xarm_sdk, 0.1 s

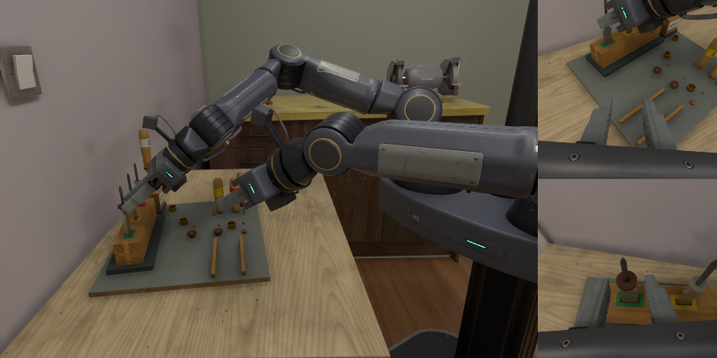R 727 -345 146, 76 -21 -62, -27 -96 0, 37. L 594 -139 191, 32 -77 -55, -92 -38 0, 31. Base. Camera 833 378 436, -48 -80 -35, -85 52 -3
right.set_servo_cartesian([726.6, -344.6, 145.8, -179.9, -51.6, -15.7])
right.set_gripper_position(283)
left.set_servo_cartesian([594.4, -139.1, 190.9, -179.8, -56.8, -67.7])
left.set_gripper_position(241)
base.move(0.0, 0.0, 0.0)

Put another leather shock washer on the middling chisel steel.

right.set_servo_cartesian([689.9, -346.4, 130.2, -180.1, -52.7, -19.1])
left.set_servo_cartesian([594.0, -139.2, 191.4, -179.7, -56.8, -67.8])
base.move(-0.1, -0.1, 0.0)
